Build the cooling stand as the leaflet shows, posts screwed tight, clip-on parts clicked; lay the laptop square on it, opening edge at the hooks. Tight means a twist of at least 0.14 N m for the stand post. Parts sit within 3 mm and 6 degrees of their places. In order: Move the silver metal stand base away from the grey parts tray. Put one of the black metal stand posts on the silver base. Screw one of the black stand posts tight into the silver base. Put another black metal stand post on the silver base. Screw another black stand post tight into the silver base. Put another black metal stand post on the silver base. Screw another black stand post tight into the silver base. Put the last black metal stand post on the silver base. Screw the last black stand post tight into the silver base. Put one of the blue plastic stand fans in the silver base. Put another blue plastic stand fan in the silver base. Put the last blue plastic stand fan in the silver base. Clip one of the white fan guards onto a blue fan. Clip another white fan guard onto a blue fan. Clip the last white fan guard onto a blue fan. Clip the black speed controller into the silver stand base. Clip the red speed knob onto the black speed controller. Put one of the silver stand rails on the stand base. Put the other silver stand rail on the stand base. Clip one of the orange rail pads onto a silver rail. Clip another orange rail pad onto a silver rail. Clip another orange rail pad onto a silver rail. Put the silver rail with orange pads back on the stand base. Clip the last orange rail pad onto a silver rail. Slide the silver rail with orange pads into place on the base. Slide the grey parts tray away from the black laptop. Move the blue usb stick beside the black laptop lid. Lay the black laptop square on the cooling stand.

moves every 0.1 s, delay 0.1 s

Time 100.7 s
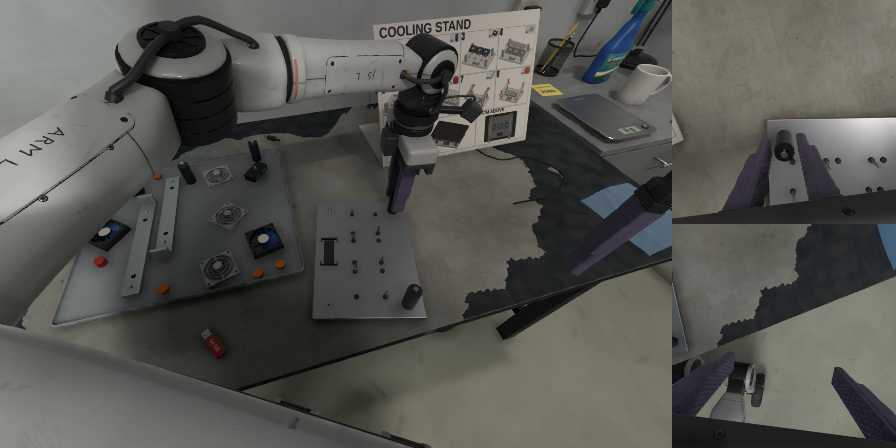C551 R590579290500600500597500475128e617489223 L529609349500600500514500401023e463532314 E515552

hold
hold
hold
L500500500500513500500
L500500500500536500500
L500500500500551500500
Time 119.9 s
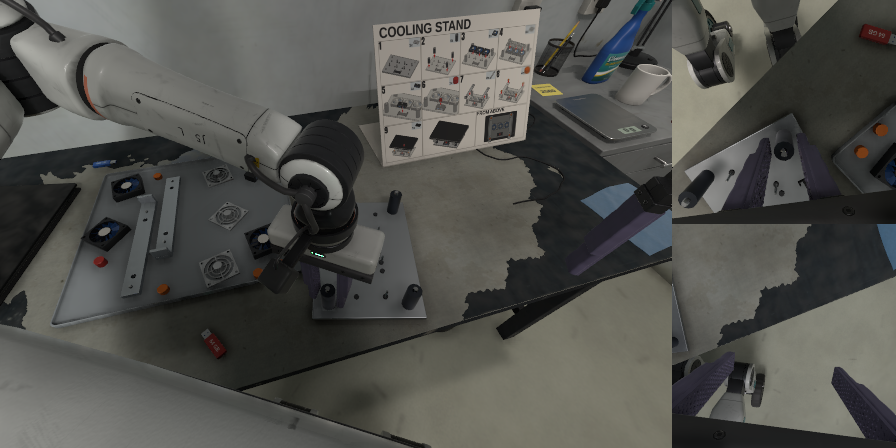C551 R590579290500600500597500475128e617489223 L495608297500600500401500512034e425525315 E515552

L500500500500443500500
L500500500499443500500
L499500499500447500500e500498500
L499500500500467500500
L500500500500489500500
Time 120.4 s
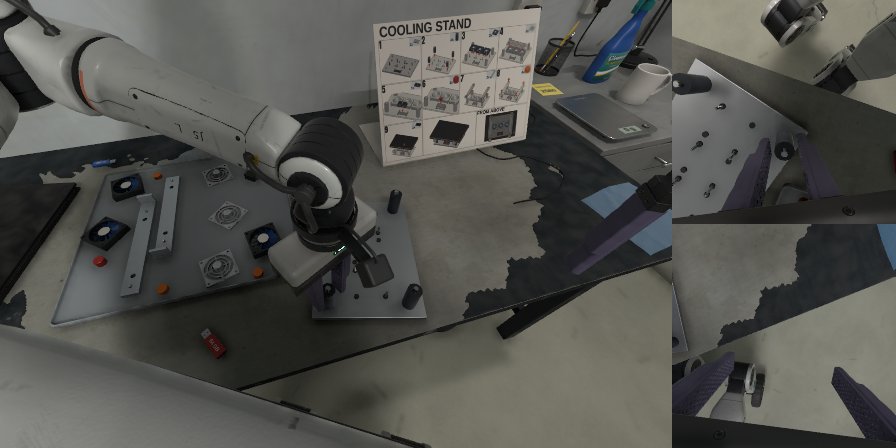C551 R590579290500600500597500475128e617489223 L495608297500600500438500422034e424524315 E515552

hold
hold
L500500500500500500466
hold
hold
hold
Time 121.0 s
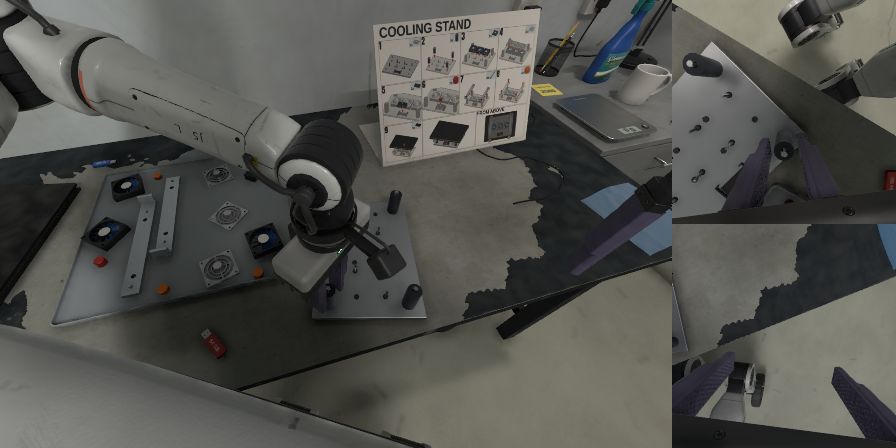C551 R590579290500600500597500475128e617489223 L495608297500600500442500419031e424524315 E515552

hold
hold
L500500500500504500500
L500500500500525500500
L500500500500547500500
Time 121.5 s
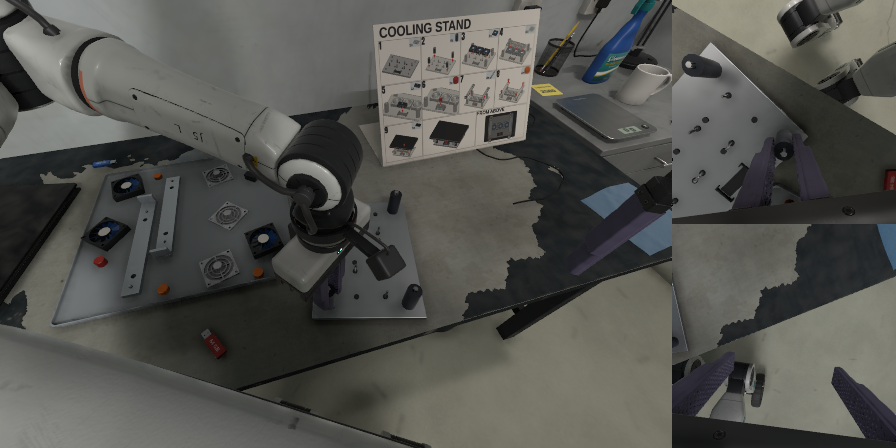C551 R590579290500600500597500475128e617489223 L495608297500600500435500424022e424525315 E515552

L500500500500555500500e500499500
L501500500500557500500
L501500500500558500500
L501500500500557500500
L500500500500557500500
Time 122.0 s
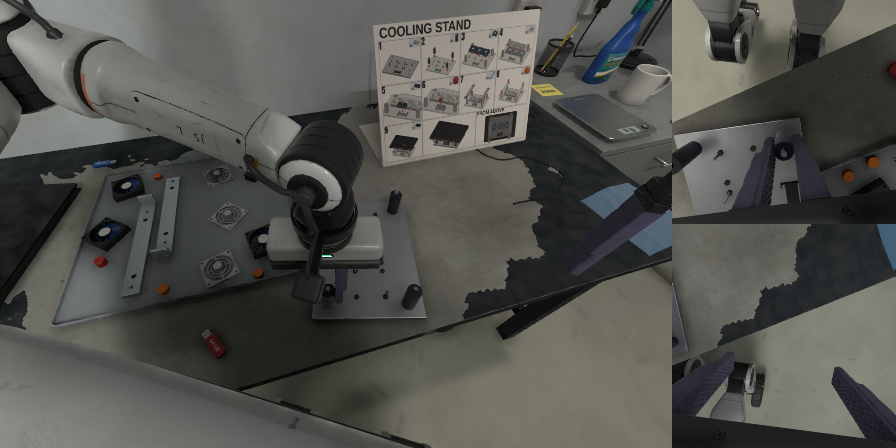C551 R590579290500600500597500475128e617489223 L495608297500600500402500520022e424526316 E515552

L500500500500557500500e499500500
L500500500500558500500
L500500500500558500500
L500500500500557500500e499500500
L500500500500557500500
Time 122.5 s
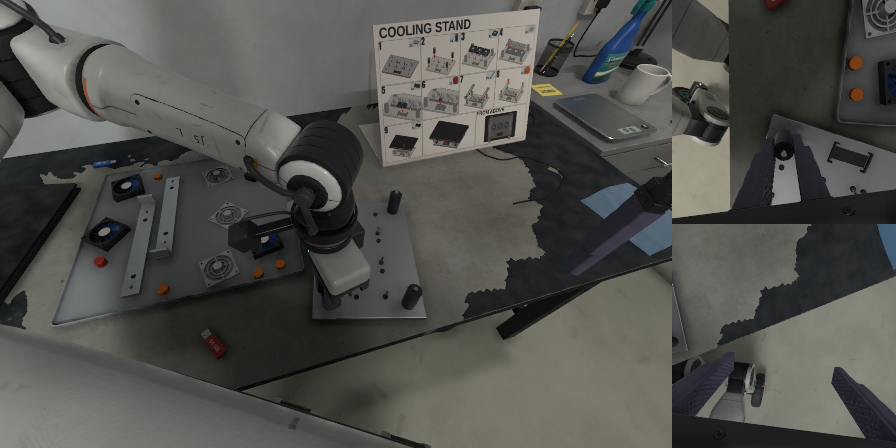C551 R590579290500600500597500475128e617489223 L495608297500600500475500597022e424526316 E515552

L500500500500557500500
L500500500500557500500
L500500500500558500500e499499500
L500500500500558500500
L500500500500557500500
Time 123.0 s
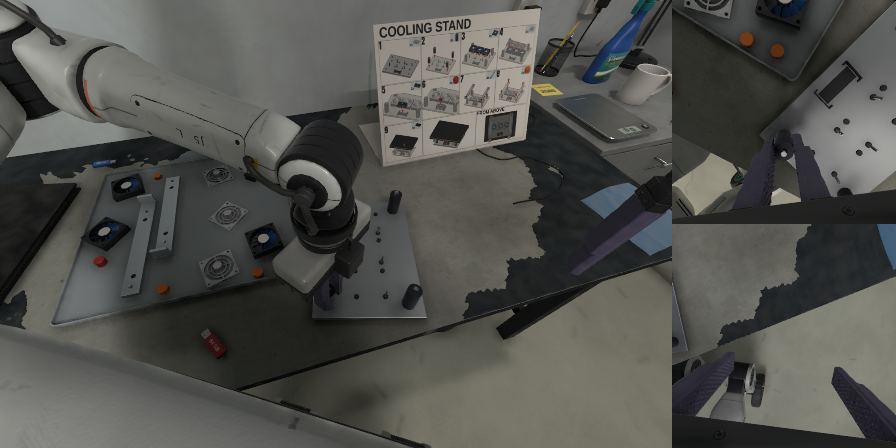C551 R590579290500600500597500475128e617489223 L495608296500600500575500566022e424526316 E515552

L500500500500557500500
L500500500500558500500e500499500
L500500500500558500500
L500500500500557500500
L500500500500557500500
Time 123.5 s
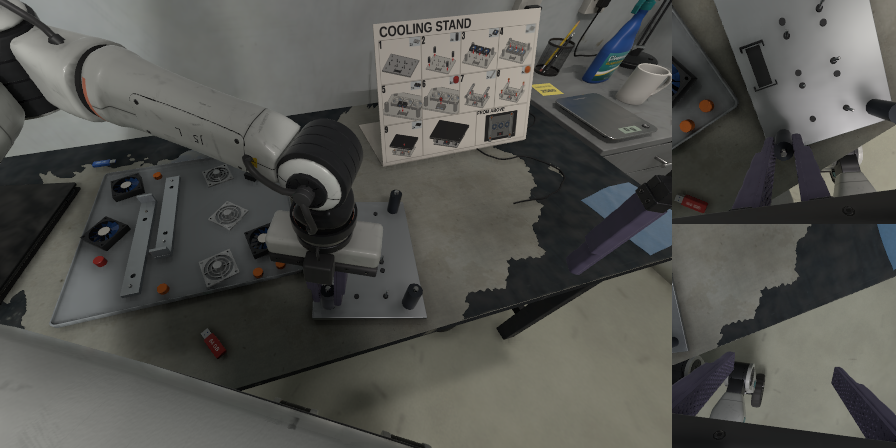C551 R590579290500600500597500475128e616489223 L495608296500600500592500462022e424527316 E515552

L500500500500557500500e501499500
L500500501500557500500
L500500501500558500500
L500500501500554500500
L500500500500533500500
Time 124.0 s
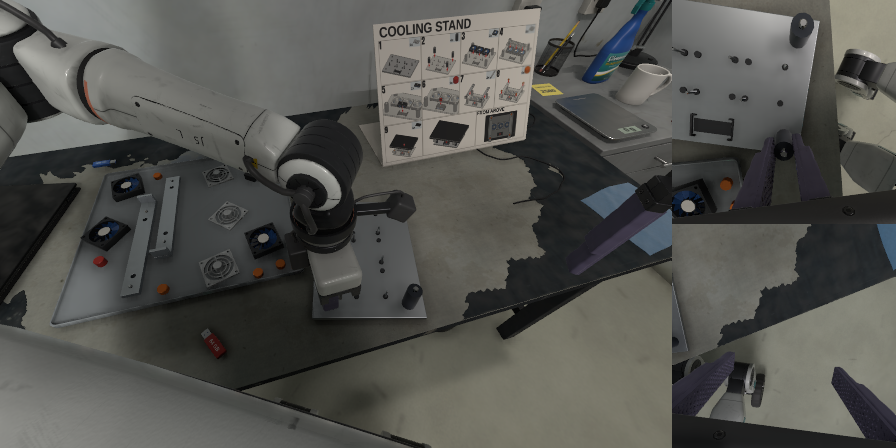C551 R590579290500600500597500475128e617489223 L495608297500600500508500400022e424528316 E515552

hold
hold
hold
L500500500500500500512
hold
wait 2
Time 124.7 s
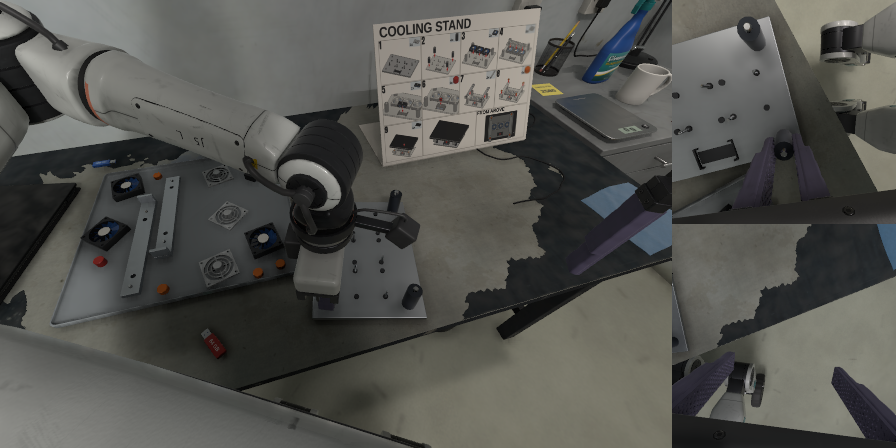C551 R590579290500600500597500475128e617489223 L495608297500600500489500401031e424528316 E515552

hold
hold
L500500500500487500500e500497500
L500500500500463500500
L500500500500448500500
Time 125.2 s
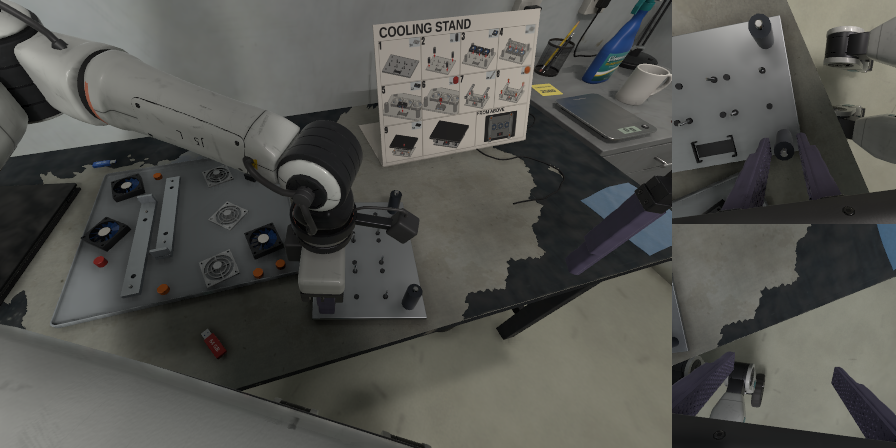C551 R590579290500600500597500475128e617489223 L495609297500600500516500401034e424528316 E515552

L500501499500444500500e500499500
L500500499500443500500
L500500500500442500500
L500500500499442500500e501498499
L501500500499443500500
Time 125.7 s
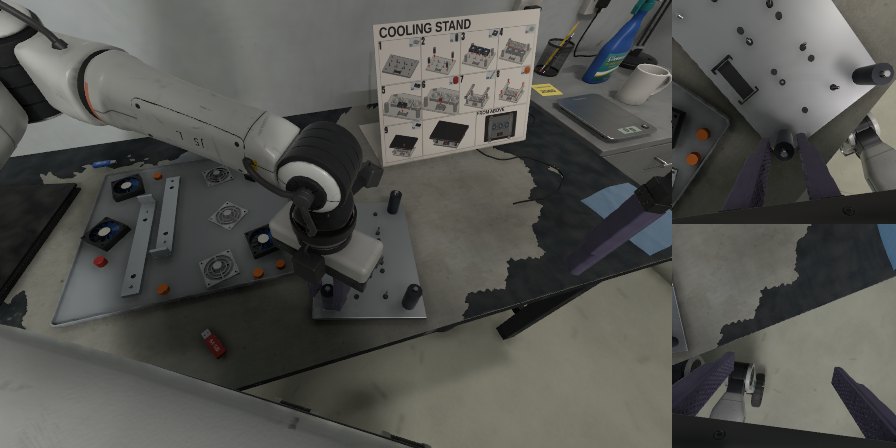C551 R590579290500600500597500475128e617489223 L495608296500600500595500470034e424526316 E515552

L501500500500443500500
L500500500500443500500
L500500500500443500500
L500500500500443500500e500498500
L500500500500443500500
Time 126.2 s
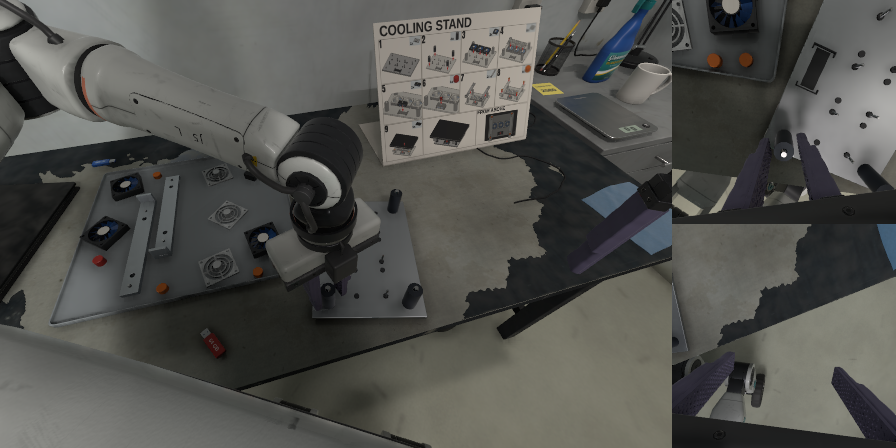C551 R590579290500600500597500475128e616489223 L495608296500600500570500571034e424526316 E515552

L501500500500443500500
L501500500500443500500e501497500
L500500501500442500500
L500500501500442500500
L500500500500443500500
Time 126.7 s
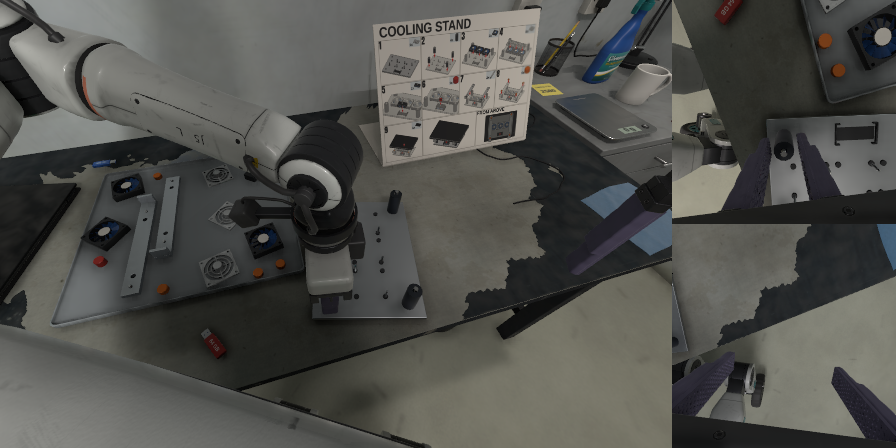C551 R590579290500600500597500475128e617489223 L495608297500600500467500594034e424526316 E515552

L500500500501443500500e501497500
L500500500500443500500
L500500500500443500500
L499500501500443501500e501497500
L500500500500443500500
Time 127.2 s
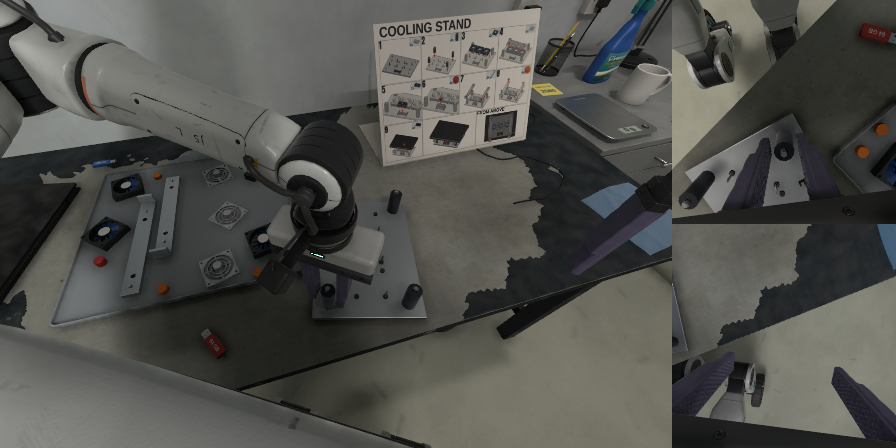C551 R590579290500600500597500475128e617489223 L495608297500600500401500513034e424525315 E515552

L500500500500442500500
L499500500500442500500
L499500500500443500500e502496499
L500500499500456500500
L500500500500480501500
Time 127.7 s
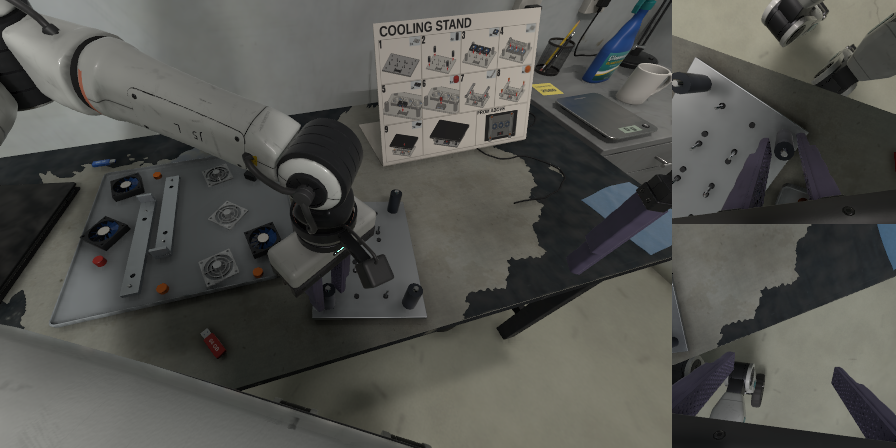C551 R590579290500600500597500475128e616488223 L495608297500600500438500422034e424524315 E515552

L500500500
L500500500500500500500
hold
hold
L500500500500500500466
hold
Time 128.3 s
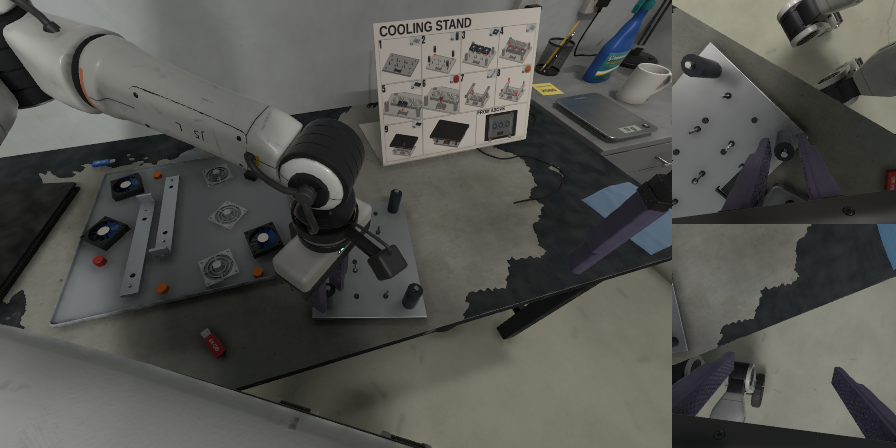C551 R590579290500600500597500475128e616488223 L495608297499600500441500419034e425524315 E515552

hold
hold
hold
hold
L500500500500513500500
L500500501500537500500
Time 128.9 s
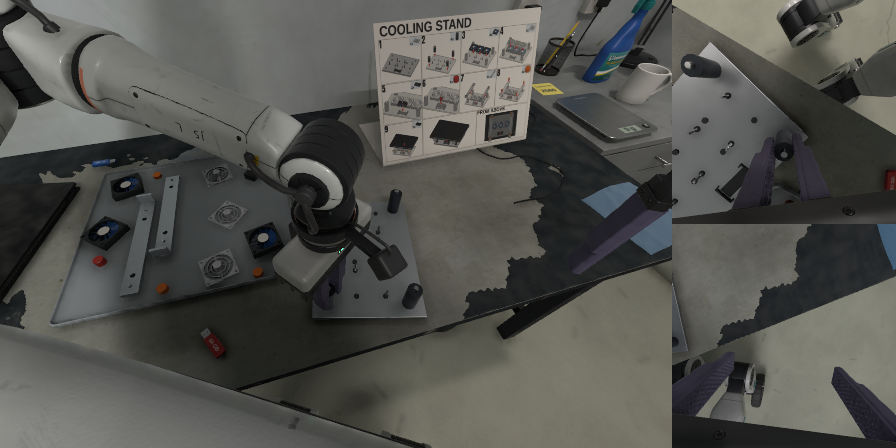C551 R590579290500600500597500475128e616489223 L495608297499600500434500424022e425524315 E515552

L500500501500552500500
L500500501500556500500
L500500501500557500500e500499500
L501500500500558500500
L501500500500558500500
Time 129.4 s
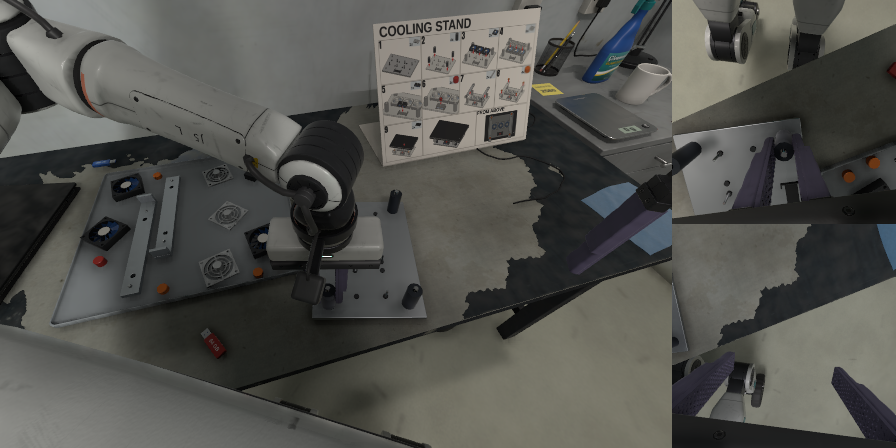C551 R590579290500600500597500475128e617489223 L495609297500600501402500521022e425525316 E515552

L501500500500557500500
L501500500500557500500
L501500500500558500500e500499500
L501500500500558500500
L501500500500557500500
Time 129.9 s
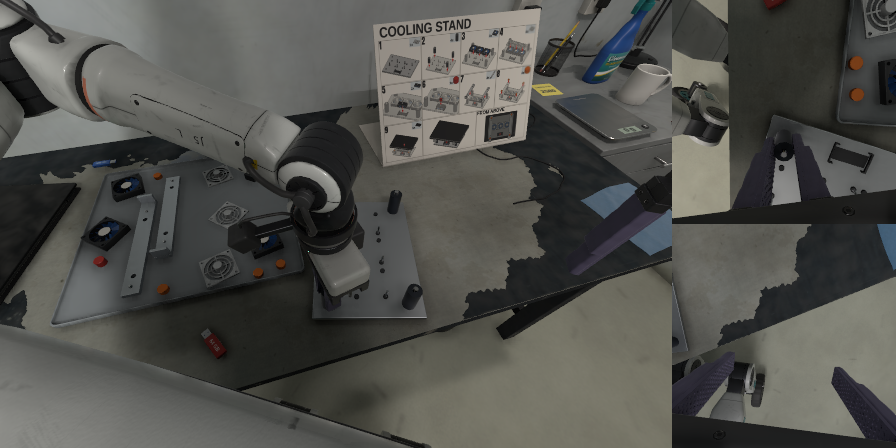C551 R590579290500600500597500475128e617489223 L495609297500600500475500597022e424526316 E515552

L501500500500557500500
L500500500500557500500e500500500
Re502503500 L500500500500557500500
L500500500500558500500
L500500500500558500500
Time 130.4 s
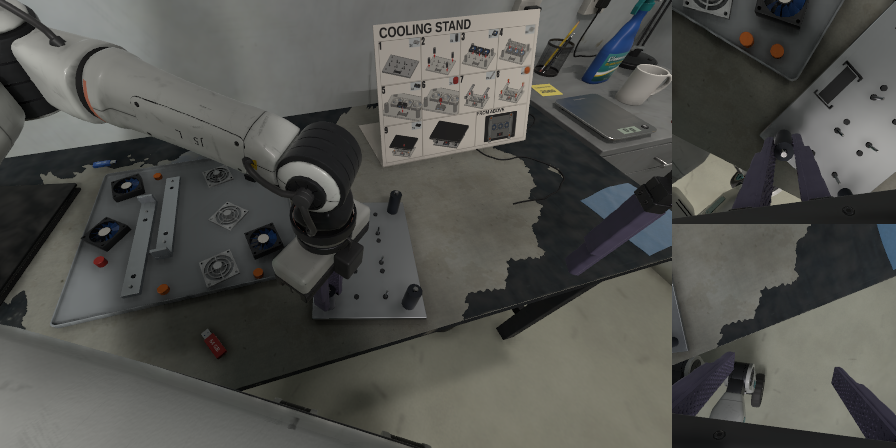C551 R590579290500600500597500475128e617489223 L495609296500600500575500566022e424527316 E515552

L500500500500557500500e501499500
L500500500500557500500
L500500500500557500500
L500500500500557500500
L500500500500558500500e501498500
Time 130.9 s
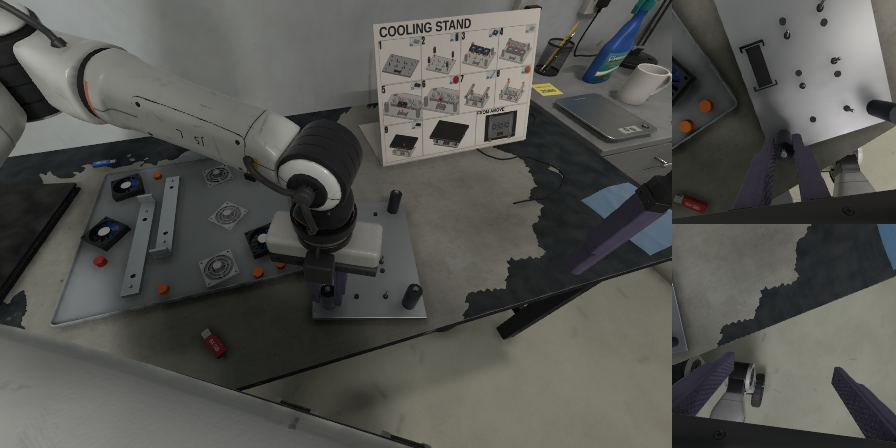C551 R590579290500600500597500475128e617489223 L495609296500600499593500462022e424528316 E515552

L500500500500558500500
L500500500500557500500
L500500500500557500500
L500500500500557500500e501499500
L500500500500544500500
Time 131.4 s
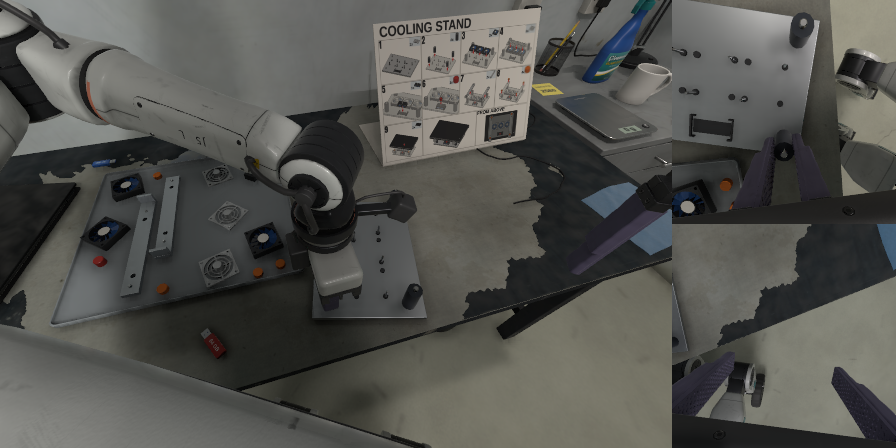C551 R590579290500600500597500475128e617489223 L495609297499600500508500400022e424527316 E515552

L500500500500521500500
hold
hold
L500500500500500500511
hold
hold
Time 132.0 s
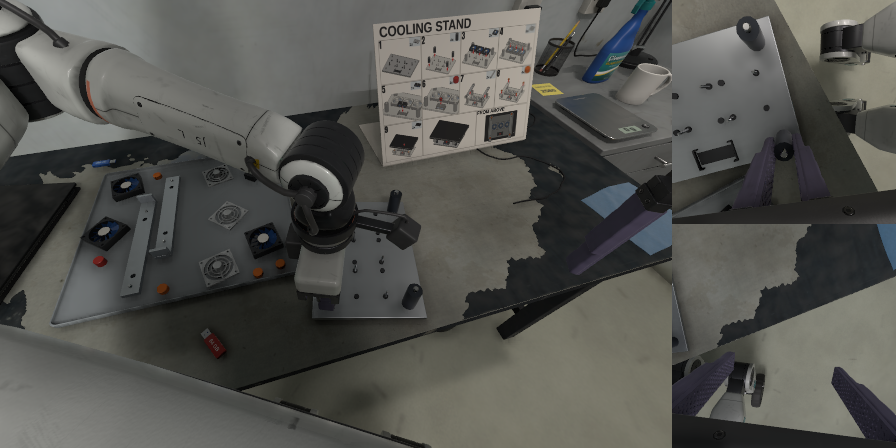C551 R590579290500600500597500475128e617489223 L495609297499600500489500401022e424527316 E515552

hold
hold
hold
L500500500500496500500
L500500500500475500500
L500500500500453500500
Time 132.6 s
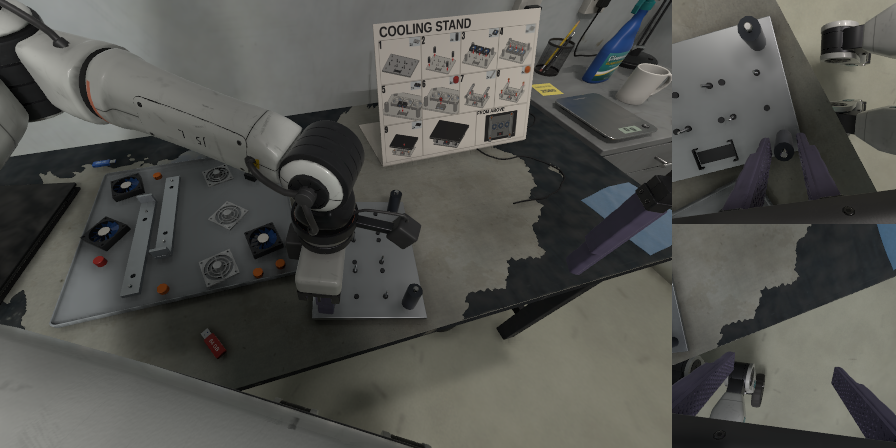C551 R590579290500600500597500475128e617489223 L495609297499600500497500400033e424527316 E515552

L500500500500445500500e499499500
L500500500500443500500
L500500499500443500500
L500500499500443500500e499498500
L500500500500443500500
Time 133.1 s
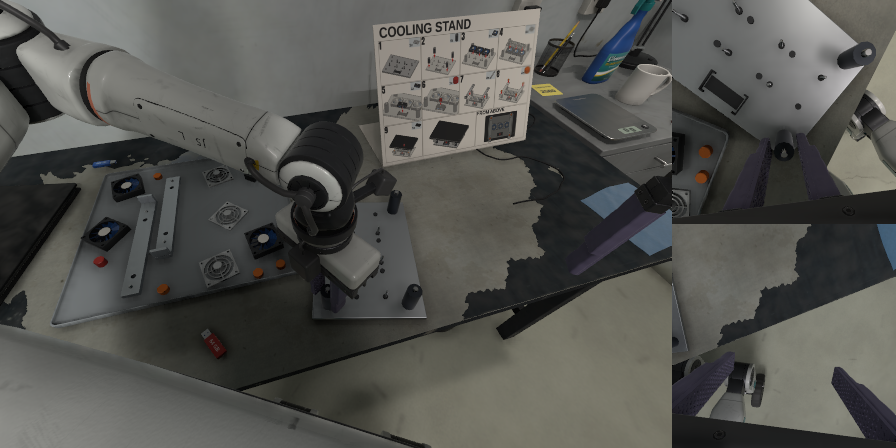C551 R590579290500600500597500475128e617489223 L495609296500600500586500449033e424527316 E515552

L500500500500443500500
L500500500500442500500e499499500
L501500500500442500500
L501500500500443500500e500498500
L500500500500443500500
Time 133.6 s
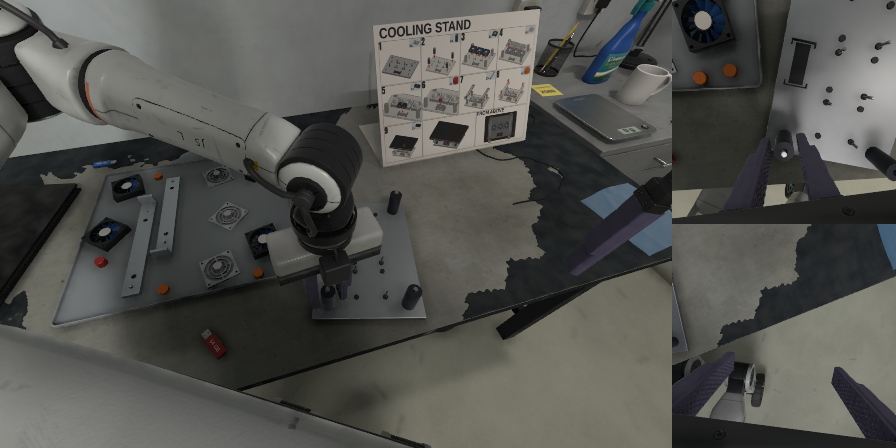C551 R590580290500600500597500475128e617490223 L495609296500600500584500555033e424527316 E515552

L500500500500443500500
L500500500500443500500e499499500
L500500501500443500500
L500500500500443500500e500498500
L500500500500442500500
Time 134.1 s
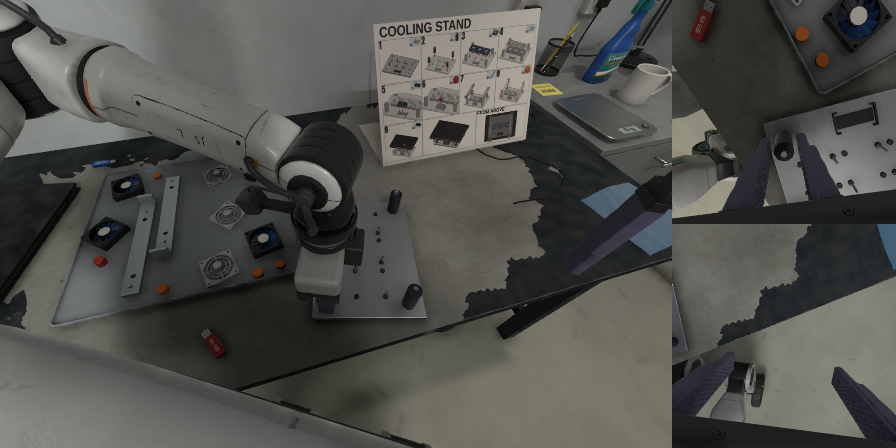C551 R590579290500600500597500475128e617489223 L495609297500600500489500599033e424526316 E515552

L500500501501443500500
L500500501501443500500e500498500
L500500500500443500500
L500500500500443500500
L500500500500443500500e500498500
